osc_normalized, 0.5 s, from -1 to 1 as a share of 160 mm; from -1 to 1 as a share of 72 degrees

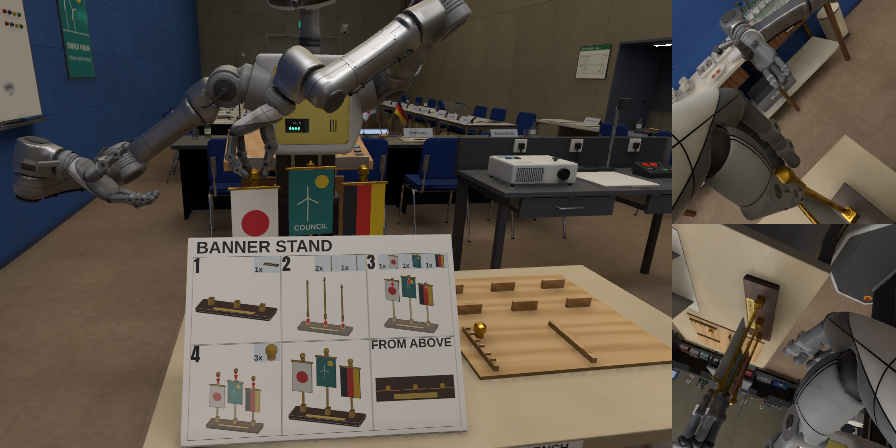R 407 -428 293, 23 91 33, -10 36 -93, 104, tips 9 -10 133, 25 112 135, 7 113 135, -11 113 131. L 485 -170 312, 0 0 -100, 25 97 0, 18, tips 15 -30 134, 25 -60 136, 7 -68 136, -12 -61 132. Base. Camera 1476 -156 509, -94 16 -31, 16 99 2

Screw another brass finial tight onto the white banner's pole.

[0.000, 0.000, 0.000, 0.000, 0.000, 0.000, -1.00, 0.000, 0.000, 0.000, 0.000, 0.000, 0.000, 0.000, 0.000, 0.000, 0.000, 0.000, 0.000, -0.022, 0.005, 0.000, 0.001, 0.001, -0.024, 1.00, 0.002, -0.028, -0.001, -0.003, 0.026, -0.003, 0.000, 0.015, 0.002, 0.000, 0.026, 0.001, 0.000, 0.000, 0.000]
